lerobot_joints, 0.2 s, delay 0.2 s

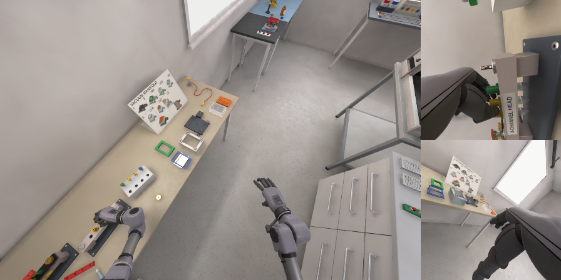R joints -38 9 127 22 -33 -18, 325 -255 208, 33 9 -94, 91 25 34, 96, tips 15 -12 123, 26 105 124, 5 106 125, -16 106 122, -40 102 103. L joints -13 16 53 -71 -75 76, 190 590 96, -55 74 -40, -69 -67 -28, 17, tips 15 -30 125, 22 -61 125, 5 -63 125, -12 -43 55, -28 -40 51. Torso joints 723. Base. Head 0 62. Camera 224 0 968, 47 0 -88, 0 -100 0
{"right_j1.pos": -37.6, "right_j2.pos": 9.1, "right_j3.pos": 126.8, "right_j4.pos": 22.1, "right_j5.pos": -33.1, "right_j6.pos": -17.9, "right_grip.pos": 100, "right_thumb_x.pos": 15.0, "right_thumb_y.pos": -12.1, "right_thumb_z.pos": 123.1, "right_index_x.pos": 25.9, "right_index_y.pos": 105.4, "right_index_z.pos": 124.4, "right_middle_x.pos": 5.0, "right_middle_y.pos": 106.3, "right_middle_z.pos": 125.3, "right_ring_x.pos": -16.1, "right_ring_y.pos": 106.2, "right_ring_z.pos": 121.7, "right_little_x.pos": -39.7, "right_little_y.pos": 102.0, "right_little_z.pos": 103.2, "left_j1.pos": -12.9, "left_j2.pos": 15.5, "left_j3.pos": 52.6, "left_j4.pos": -70.8, "left_j5.pos": -75.0, "left_j6.pos": 75.9, "left_grip.pos": 18, "left_thumb_x.pos": 14.6, "left_thumb_y.pos": -29.8, "left_thumb_z.pos": 124.7, "left_index_x.pos": 21.7, "left_index_y.pos": -61.2, "left_index_z.pos": 125.5, "left_middle_x.pos": 5.0, "left_middle_y.pos": -62.9, "left_middle_z.pos": 125.2, "left_ring_x.pos": -11.8, "left_ring_y.pos": -43.2, "left_ring_z.pos": 55.4, "left_little_x.pos": -27.8, "left_little_y.pos": -40.3, "left_little_z.pos": 50.8, "t1.pos": 723.3, "forward.pos": 0.0, "left.pos": 0.0, "turn_left.pos": 0.0, "pan.pos": -0.1, "tilt.pos": 61.9}

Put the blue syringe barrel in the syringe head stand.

{"right_j1.pos": -37.6, "right_j2.pos": 9.1, "right_j3.pos": 126.8, "right_j4.pos": 22.1, "right_j5.pos": -33.1, "right_j6.pos": -17.9, "right_grip.pos": 100, "right_thumb_x.pos": 15.0, "right_thumb_y.pos": -12.0, "right_thumb_z.pos": 123.1, "right_index_x.pos": 25.9, "right_index_y.pos": 105.4, "right_index_z.pos": 124.4, "right_middle_x.pos": 5.0, "right_middle_y.pos": 106.3, "right_middle_z.pos": 125.3, "right_ring_x.pos": -16.1, "right_ring_y.pos": 106.2, "right_ring_z.pos": 121.8, "right_little_x.pos": -39.7, "right_little_y.pos": 102.0, "right_little_z.pos": 103.2, "left_j1.pos": -12.9, "left_j2.pos": 15.5, "left_j3.pos": 52.6, "left_j4.pos": -70.8, "left_j5.pos": -75.0, "left_j6.pos": 75.9, "left_grip.pos": 26, "left_thumb_x.pos": 14.6, "left_thumb_y.pos": -26.2, "left_thumb_z.pos": 124.7, "left_index_x.pos": 22.6, "left_index_y.pos": -66.1, "left_index_z.pos": 125.5, "left_middle_x.pos": 5.0, "left_middle_y.pos": -66.9, "left_middle_z.pos": 125.2, "left_ring_x.pos": -11.6, "left_ring_y.pos": -40.7, "left_ring_z.pos": 64.3, "left_little_x.pos": -26.7, "left_little_y.pos": -38.0, "left_little_z.pos": 57.7, "t1.pos": 723.3, "forward.pos": -0.2, "left.pos": 0.1, "turn_left.pos": 0.0, "pan.pos": -0.1, "tilt.pos": 61.9}
